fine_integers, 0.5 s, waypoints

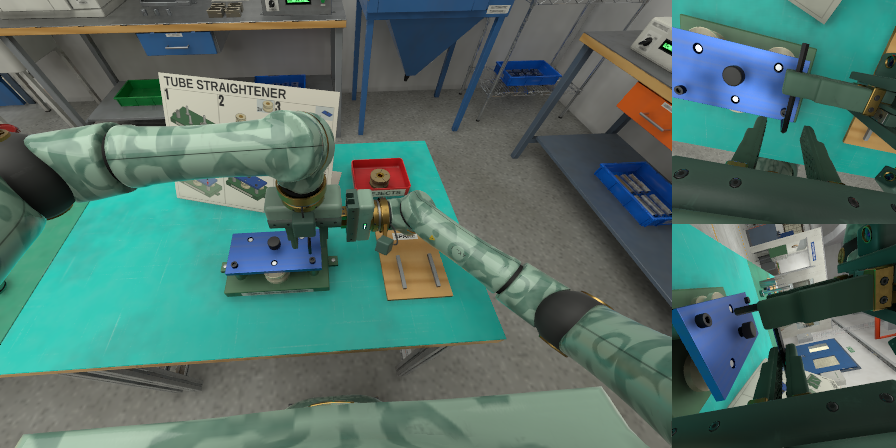R 454 26 135, 0 100 0, 0 0 100, 6. L 400 26 142, 0 1 -100, -1 -100 -1, 40. Base. Head -4 54. Camera 136 -5 554, 59 -4 -81, -7 -100 0
45353,2599,13478,0,-22208,-22158,626,40015,2607,14245,-31327,124,7,4019,0,0,0,-682,9430

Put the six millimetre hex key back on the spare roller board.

45361,2585,13484,2,-22219,-22151,630,40015,2598,16576,-31325,126,-20,4020,3,-2,-2,-680,9425
